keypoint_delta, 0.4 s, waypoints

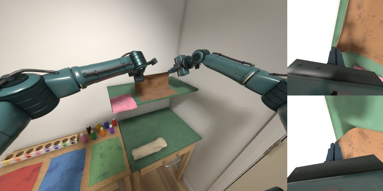R 178 181 632, -44 55 71, 21 83 -51, 2. L -38 183 544, -7 54 84, 21 83 -52, 2. Base. Head -12 30. Camera 1461, 0 50 87, 100 0 0

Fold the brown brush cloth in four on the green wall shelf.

R513522469499494502497488507 L512521470496488509499494503 E500500
